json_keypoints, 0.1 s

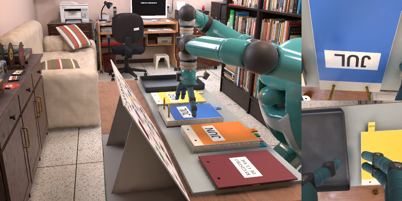R 392 -311 139, 0 0 -100, 10 99 0, 36, tips 0 -27 145, 12 26 147, -12 26 147. L 497 -28 57, 0 0 -100, 9 100 0, 126, tips 0 92 134, 12 -90 136, -12 -91 136. Base. Camera 932 1011 488, -26 -90 -34, -96 27 0
{"right": {"points": [392.4, -310.3, 258.9, 389.4, -338.3, 138.9, 395.1, -282.8, 138.8], "thumb": [0.0, -27.1, 145.1], "index": [11.5, 25.5, 146.7], "middle": [-11.5, 26.0, 146.8]}, "left": {"points": [496.8, -27.5, 177.3, 503.9, 44.7, 57.0, 490.2, -100.8, 57.6], "thumb": [0.0, 91.7, 134.5], "index": [11.5, -90.3, 135.7], "middle": [-11.5, -90.8, 136.0]}, "base": [0.0, 0.0, 0.000]}

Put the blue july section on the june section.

{"right": {"points": [392.6, -310.3, 259.1, 389.6, -338.1, 139.2, 395.2, -282.9, 139.0], "thumb": [0.0, -26.9, 145.1], "index": [11.5, 25.4, 146.7], "middle": [-11.5, 26.6, 147.1]}, "left": {"points": [496.2, -26.6, 164.4, 503.7, 45.6, 44.2, 489.0, -99.7, 44.7], "index": [11.5, -90.9, 135.6], "middle": [-11.5, -91.1, 135.8]}}
